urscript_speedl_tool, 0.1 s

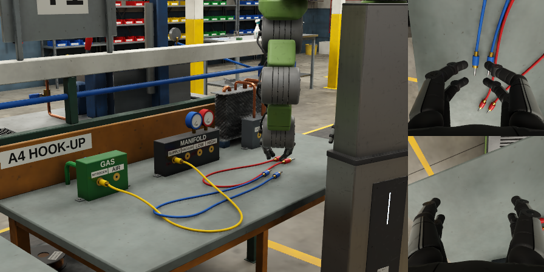R 558 518 1978, 0 100 -1, -87 -1 -49, 126, tips 18 -74 147, 18 74 147, -18 74 147, -18 -74 147. L 256 527 1785, 0 100 -1, -87 1 50, 29, tips 19 23 147, 18 -23 146, -18 -22 147, -18 22 147. Base. Camera 609, 0 25 97, 100 0 0

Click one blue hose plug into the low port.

speedl(in_tool([0.005, 0.009, -0.005, 0.00, 0.00, 0.00]), a=5) # right
rq_move(0) # right
set_thumb([0.000, 0.000, 0.000]) # right
set_index([0.000, 0.000, 0.000]) # right
set_middle([0.000, 0.000, 0.000]) # right
set_ring([0.000, 0.000, 0.000]) # right
speedl(in_tool([0.011, 0.000, -0.001, 0.00, -0.03, 0.00]), a=5) # left
rq_move(196) # left
set_thumb([0.000, 0.000, 0.000]) # left
set_index([0.000, 0.000, 0.000]) # left
set_middle([0.000, 0.000, 0.000]) # left
set_ring([0.000, 0.000, 0.000]) # left
set_base([-0.003, 0.006, 0.00])
